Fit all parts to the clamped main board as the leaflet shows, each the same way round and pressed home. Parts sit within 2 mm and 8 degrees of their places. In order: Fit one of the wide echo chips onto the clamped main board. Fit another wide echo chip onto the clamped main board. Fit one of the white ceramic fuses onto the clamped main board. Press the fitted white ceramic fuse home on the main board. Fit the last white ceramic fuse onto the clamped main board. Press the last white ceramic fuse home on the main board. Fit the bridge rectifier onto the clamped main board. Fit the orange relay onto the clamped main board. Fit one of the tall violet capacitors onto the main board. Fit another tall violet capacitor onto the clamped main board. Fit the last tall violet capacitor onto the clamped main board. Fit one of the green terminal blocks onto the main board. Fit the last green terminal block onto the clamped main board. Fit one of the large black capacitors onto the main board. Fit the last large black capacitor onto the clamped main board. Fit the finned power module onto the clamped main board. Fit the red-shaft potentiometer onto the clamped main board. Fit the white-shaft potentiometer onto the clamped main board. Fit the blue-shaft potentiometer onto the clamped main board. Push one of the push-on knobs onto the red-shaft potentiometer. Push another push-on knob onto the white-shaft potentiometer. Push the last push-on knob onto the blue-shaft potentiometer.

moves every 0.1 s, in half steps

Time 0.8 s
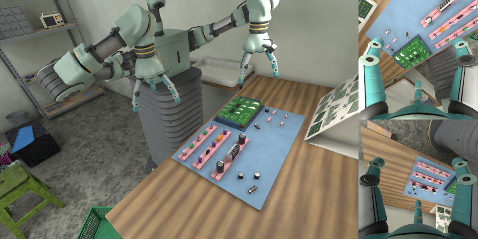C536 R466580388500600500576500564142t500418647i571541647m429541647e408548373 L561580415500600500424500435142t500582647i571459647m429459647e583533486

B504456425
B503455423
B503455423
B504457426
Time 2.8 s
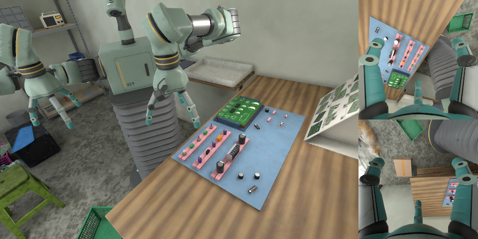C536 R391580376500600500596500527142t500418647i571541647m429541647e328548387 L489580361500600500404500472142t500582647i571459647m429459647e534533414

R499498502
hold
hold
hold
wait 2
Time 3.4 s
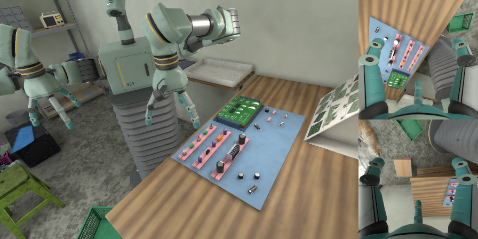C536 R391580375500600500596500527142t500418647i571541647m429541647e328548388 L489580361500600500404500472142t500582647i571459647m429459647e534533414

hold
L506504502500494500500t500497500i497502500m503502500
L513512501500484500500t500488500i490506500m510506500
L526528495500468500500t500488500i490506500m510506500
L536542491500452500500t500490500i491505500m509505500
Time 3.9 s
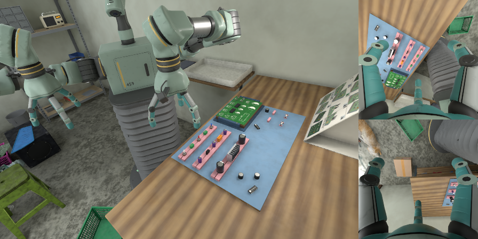C536 R391580375500600500596500527142t500418647i571541647m429541647e328548388 L490581361500600500406500465127t500572647i562464647m438464647e535535414

L551560486500434500500t500494500i490505500m510505500
L561574482500418500500t500495500i490505500m510505500
L569584479500408500500t500495500i491506500m509506500
L574590478500402500500t500494500i491506500m509506500
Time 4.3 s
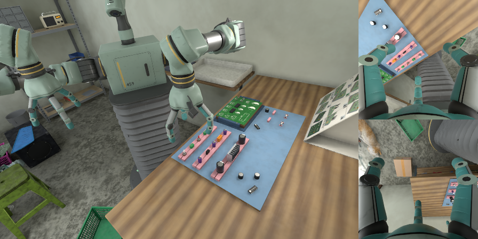C536 R391580375500600500596500527142t500418647i571541647m429541647e328548388 L499593358500600501429500430105t500564647i551470647m449470647e541544414

L574590478500400500500t500493500i490506500m510506500
L574592478498398499500t500492500i490505500m510505500
L574592478498398499500t500491500i490506496m510506496e523582501
L576592479498398499500t500491499i490506491m510506491e522582505
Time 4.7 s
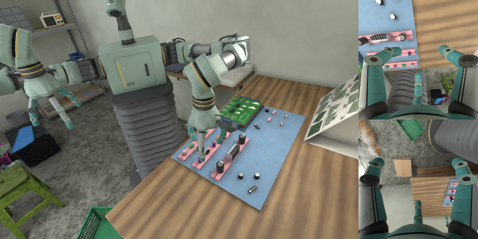C536 R391580375500600500596500527142t500418647i571541647m429541647e328548388 L511608353500600500478500402080t500554647i539477646m461477646e546556415

L576592479500398500500t500492500i489506487m511506487e516580504
L576588479500398500500t500489496i490506490m510506490e509574499
L574574478500398500500t500488491i490506494m510506494
L574556478501398498500t500488489i492505498m508505498
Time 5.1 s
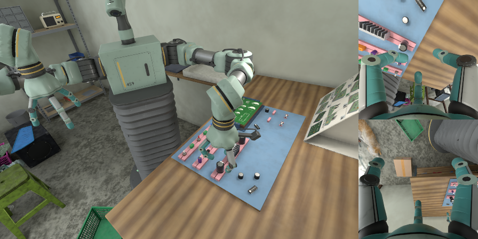C536 R391580375500600500596500527142t500418647i571541647m429541647e328548388 L523623349499600500535501406050t500540642i525485633m475486633e549568415

L574536478499398497500t500488490
L572520477499398497500t500491494
L572512477498398499500t500493497
L572512477500400500500t500495499
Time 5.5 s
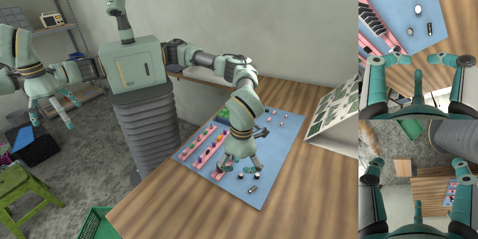C536 R391580375500600500596500527142t500418647i571541647m429541647e328548388 L535628345500600500581500441033t500527632i520489632m480489632e548572415

L571518479500404500500t500504502i498501499m502501499
L566528482500410500500t500500499i491505495m509505495
L556542484499422497500t500497500i500499500m500499500
L543556490499438497500i503498502m497498502
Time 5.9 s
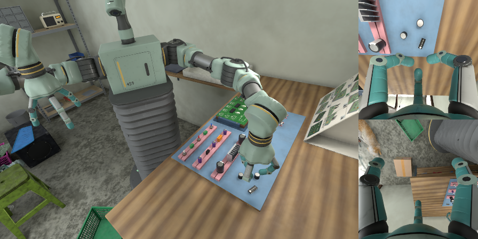C536 R391580375500600500596500527142t500418647i571541647m429541647e328548388 L546633341499600500599501490025t500526632i515491630m485491630e544575412

L526562493501460498500
L513558499i502499501m498499501
L504544502
L500528504
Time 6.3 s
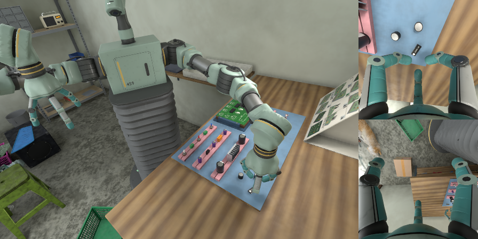C536 R391580375500600500596500527142t500418647i571541647m429541647e328548388 L550642340500600501600500507030t500524633i520488633m480488633e540580410

L500514504
hold
hold
hold
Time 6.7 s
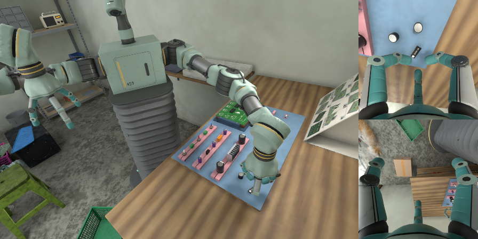C536 R391580375500600500596500527142t500418647i571541647m429541647e328548388 L550645340500600501600500507030t500523633i520488633m480488633e540581410

L498498504
hold
L498502506
L500510506498502499500
L500524506498504499500
L498540504498506499500
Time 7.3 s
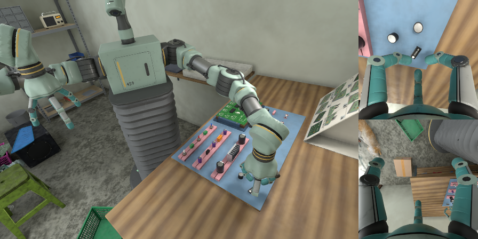C536 R391580375500600500596500527142t500418647i571541647m429541647e328548388 L550646340500600500600500506030t500523633i520488633m480488633e540582410

L498550504499506502500
L497552503500506500500
L498542504500504500500
L498530506
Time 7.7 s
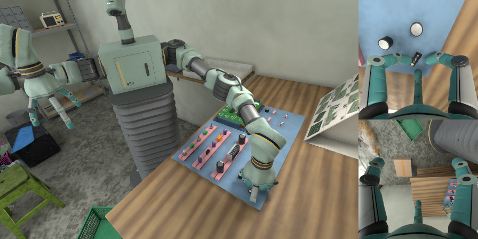C536 R391580375500600500596500527142t500418647i571541647m429541647e328548388 L550655339500600500600500503030t500523633i520488633m480488633e537587409

L498516506
L498506506
hold
hold
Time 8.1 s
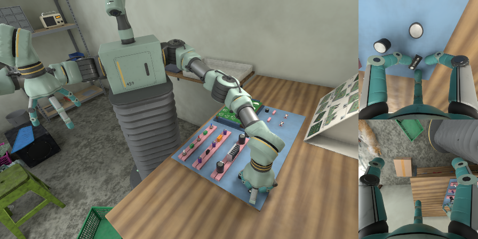C536 R391580376500600500596500527142t500418647i571541647m429541647e328548388 L550657339500600500600500503030t500523633i520488632m480488632e536588408

hold
Lt500495500i496502500m504502500
hold
Lt500495500i496502500m504502500
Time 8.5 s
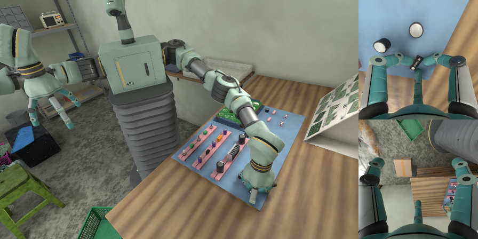C536 R391580375500600500596500527142t500418647i571541647m429541647e328548388 L550657339500600500600500503023t500519632i517490632m483490632e536588408

Lt500496500i496502500m504502500
Li496502500m504502500
Lt500497500i501500500m499500500
Lt500496500m499500500
Lt500498500
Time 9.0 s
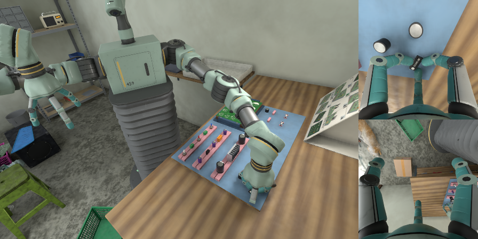C536 R391580375500600500596500527142t500418647i571541647m429541647e328548388 L550657339500600500600500503020t500516633i517490632m484491632e536588408

Lt500499498i496503498m504502498
Lt500497497i492505496m507504496
Lt500495496i490506494m510505494
Li491506495m508504496
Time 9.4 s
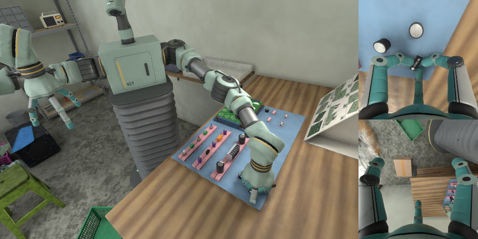C536 R391580375500600500596500527142t500418647i571541647m429541647e328548388 L550657339500600500600500503016t500516631i516491631m487495630e536588408

L500494506m506501497
L500482506m505499498
L499462508500502500500t500495497
L501436513498506499500
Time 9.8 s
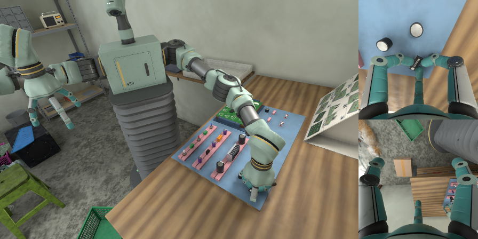C536 R391580375500600500596500527142t500418647i571541647m429541647e328548388 L549654340500600500600500502015t500515631i516490632m488495630e537587409

L503422529498516499500
L507420557499532502500e582474557
L510426582499548502500i491508494
L513444611502566501500
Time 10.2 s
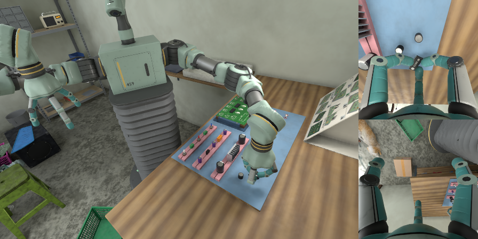C536 R391580375500600500596500527142t500418647i571541647m429541647e328548388 L551642348500600499599500484015t500515631i516490632m488495630e550582418

L517460634502580501500
L519478650502590501500
L520488657502596501500m505498498
L519496659502598501500
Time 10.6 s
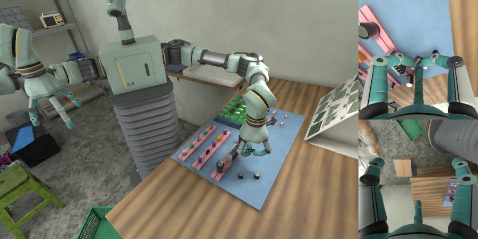C536 R391580376500600500596500527142t500418647i571541647m429541647e328548388 L554638372501600499579499438015t500515631i516490632m488495630e568579438

L517498658502598501500
L518500656502598501500
L518500656502598501500i492509494
L518500656502598501500
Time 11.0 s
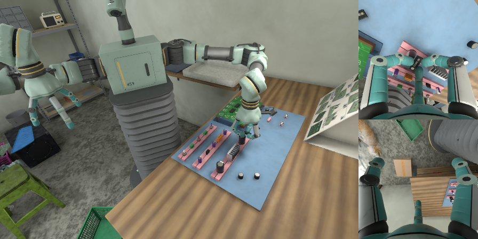C536 R391580376500600500596500527142t500418647i571541647m429541647e328548388 L557638397501600499534499406015t500515631i516491632m488495630e578576462

L518498656502598501500
L518498656502598501500i490505495m506501496
L518498656502598501500
L518498656502598501500
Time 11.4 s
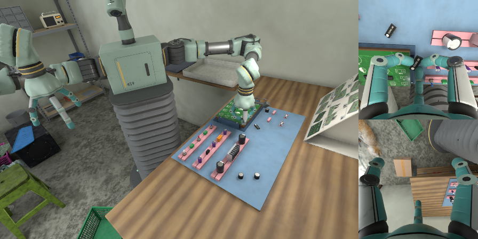C536 R391580376500600500596500527142t500418647i571541647m429541647e328548387 L561639422500600499479499402015t500515631i516490632m488496630e581573487

L518498656502598501500
L517498654500596500500
L517498654500596500500
L516500647500592500500
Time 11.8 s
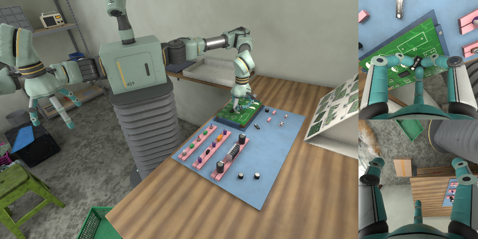C536 R391580376500600500596500527142t500418647i571541647m429541647e328548387 L564639448500600499431499427015t500515631i516490632m488496630e577568513

L516502636502586501500e443468630
L514508618502576501500
L510516597502562501500
L506528565500542500500
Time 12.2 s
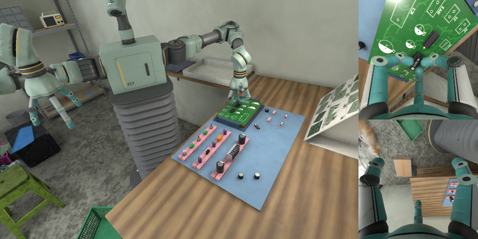C536 R391580376500600500596500527142t500418647i571541647m429541647e328548387 L567641466500600500408499461015t500515631i516490632m488496630e567563533

L503538536i491507494m506500497
L499536513
L500526504
L499514502
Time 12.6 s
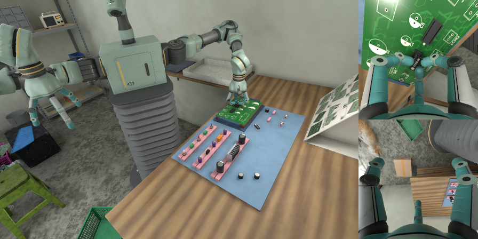C536 R391580375500600500596500527142t500418647i571541647m429541647e328548387 L567647469499600500406499467015t500515631i516491632m488496630e566562535

L499506502
hold
hold
hold
hold
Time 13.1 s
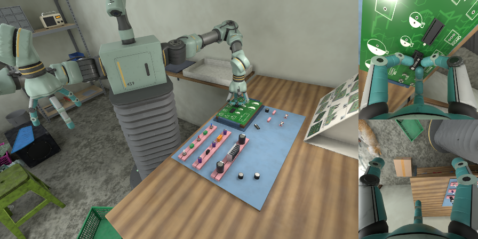C536 R391580376500600500596500527142t500418647i571541647m429541647e328548387 L567647469500600500406499467015t500515631i516491632m488496630e566562535

Li491507494m506499498
L497496501
hold
hold
L497496501
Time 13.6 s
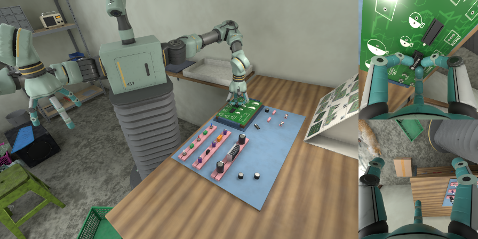C536 R391580376500600500596500527142t500418647i571541647m429541647e328548387 L567647469500600500406499467015t500515631i516491632m489496630e566562535

hold
hold
L498496499504502500500
L500496496507502499500
L500498496
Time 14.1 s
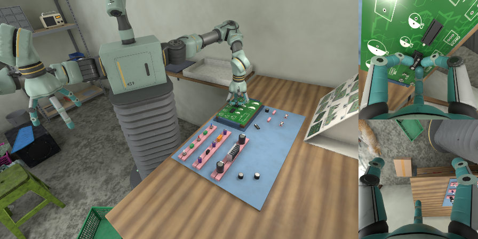C536 R391580376500600500596500527142t500418647i571541647m429541647e328548387 L567647469500600502405500468015t500515631i516491632m489496630e567562534

L501500498
L499502502
L499502502
L499504502
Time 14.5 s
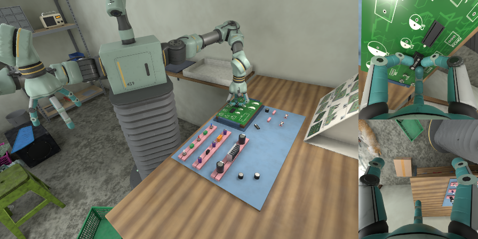C536 R391580376500600500596500527142t500418647i571541647m429541647e328548387 L567647468500600503405501468015t500515631i516491632m489496630e568563533

L499504502
hold
L497500501
hold
hold
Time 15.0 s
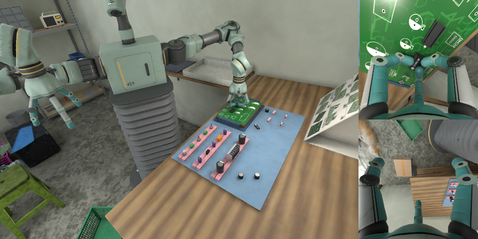C536 R391580376500600500596500527142t500418647i571541647m429541647e328548387 L567648468500600503405501468015t500515631i516491632m489496630e568563532

Lt500497498i493506495m504499497
Lt500499499i497502498m502500499
Lt500501500i501500500m499500500
Lt500502500i502499500m498499500
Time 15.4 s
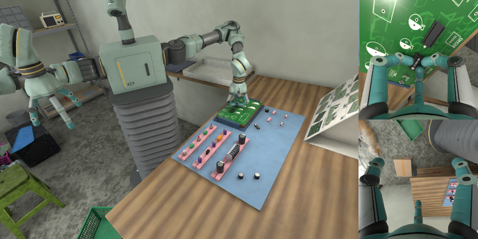C536 R391580376500600500596500527142t500418647i571541647m429541647e328548387 L567648468500600503405501468016t500516632i517490632m488496630e568563532

Lt500503500i502499500m497498500
hold
Li501499500
hold
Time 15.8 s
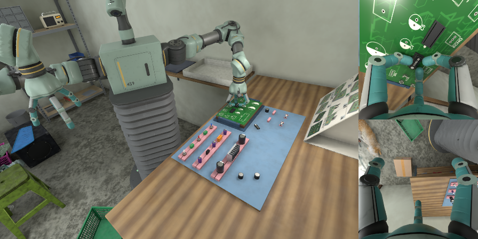C536 R391580376500600500596500527142t500418647i571541647m429541647e328548387 L567648468500600503405501468021t500518631i518489632m485494630e568563532

L499496502
hold
L499492502m499499500
L497486501t500501500i499501500m498497501
L500480500t500501501i498501501m498497502
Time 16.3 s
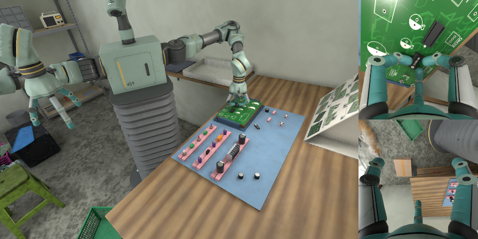C536 R391580376500600500596500527142t500418647i571541647m429541647e328548387 L567647468500600503405501468022t500518631i519489632m485493631e568563532

L509482493497500501500t500501501m498497502
L519488486494500500500t500501501e501510498
L517500485
L510510491
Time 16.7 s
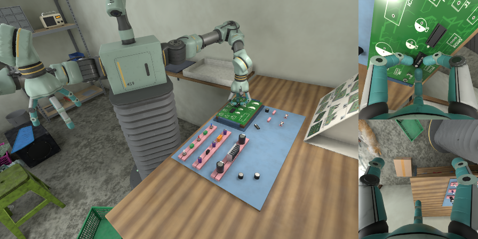C536 R391580376500600500596500527142t500418647i571541647m429541647e328548387 L569646467500600501405500468023t500520633i517490633m483491632e568563533

L503514497
L500516500
L499516502
L499518502
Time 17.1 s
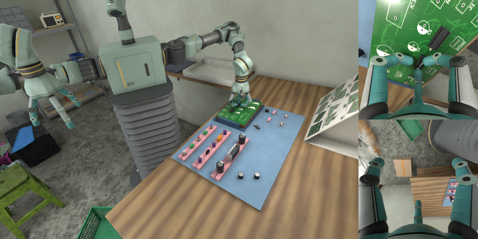C536 R391580376500600500596500527142t500418647i571541647m429541647e328548387 L569647466500600500405500468023t500519631i517490633m483490631e568564532

Lt500501502m500500502
L499512502
L501496503t500502502i499501499m498500502
L501482503t500500501i497502498m501502500
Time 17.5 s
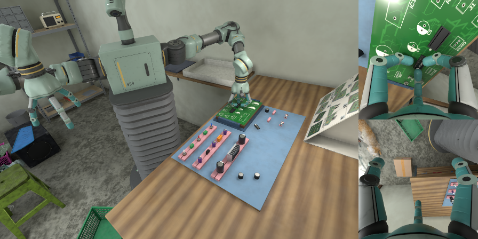C536 R391580376500600500596500527142t500418647i571541647m429541647e328548387 L570647466500600500405500468023t500519631i517490632m483490631e568564532

L499480502t500498499i494504496m504503498
Lt500496499m505503498
Lt500502502i503498502m499499502
Lt500503502
